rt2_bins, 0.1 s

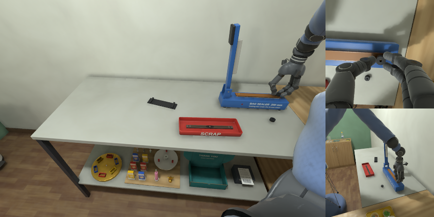R 501 -927 101, 0 0 -100, -50 -87 0, 18, tips 0 -21 177, 15 18 178, -15 20 178. Camera 132 -44 590, 69 -32 -65, -42 -91 0

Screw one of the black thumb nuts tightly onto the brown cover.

0 128 128 128 128 128 128 252 128 131 127 128 128 127 128 125 127
